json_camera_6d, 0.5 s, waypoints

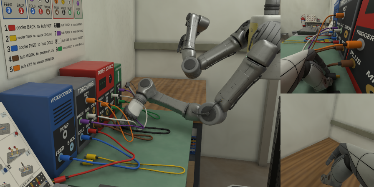R 264 -286 1832, -41 90 13, -21 -23 95, 18, tips 15 27 134, 16 75 136, 7 47 80, -11 43 71. L -101 151 1274, -59 78 23, 1 -28 96, 5, tips 16 -35 134, 18 -65 135, 7 -49 68, -11 -46 61. Base. Camera 507, 0 -96 -27
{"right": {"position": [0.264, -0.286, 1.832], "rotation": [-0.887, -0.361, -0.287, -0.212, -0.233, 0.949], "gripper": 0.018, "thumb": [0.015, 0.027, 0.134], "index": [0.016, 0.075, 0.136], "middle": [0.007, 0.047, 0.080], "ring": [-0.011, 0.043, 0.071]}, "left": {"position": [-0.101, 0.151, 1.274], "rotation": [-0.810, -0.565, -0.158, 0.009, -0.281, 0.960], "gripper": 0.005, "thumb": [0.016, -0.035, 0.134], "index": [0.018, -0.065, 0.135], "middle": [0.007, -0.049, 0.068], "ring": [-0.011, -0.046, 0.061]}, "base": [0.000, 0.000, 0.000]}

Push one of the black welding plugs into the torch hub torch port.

{"right": {"position": [0.263, -0.286, 1.832], "rotation": [-0.889, -0.358, -0.286, -0.210, -0.236, 0.949], "gripper": 0.018, "thumb": [0.015, 0.027, 0.134], "index": [0.016, 0.076, 0.136], "middle": [0.007, 0.047, 0.080], "ring": [-0.011, 0.043, 0.070]}, "left": {"position": [-0.098, 0.123, 1.279], "rotation": [-0.813, -0.562, -0.154, 0.013, -0.282, 0.959], "gripper": 0.000, "thumb": [0.019, -0.066, 0.121], "index": [0.022, -0.037, 0.122], "middle": [0.007, -0.048, 0.068], "ring": [-0.011, -0.046, 0.060]}, "base": [0.000, 0.000, 0.000]}
